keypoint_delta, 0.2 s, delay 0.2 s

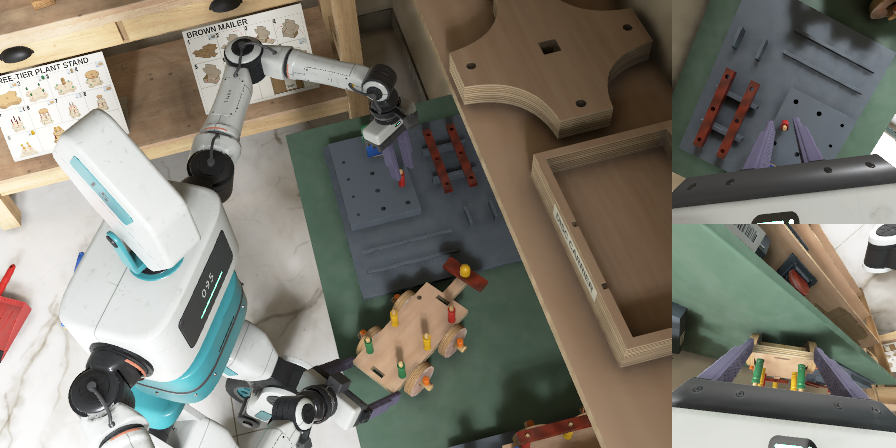R -115 1526 688, 49 70 53, -74 0 67, 110. L -28 1488 1196, 12 99 -11, -68 0 -74, 35. Base. Camera 1587, -10 81 57, 99 12 0

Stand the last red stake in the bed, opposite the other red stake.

R500500500492499506507499493 L500532500500500501500500501 B500500500
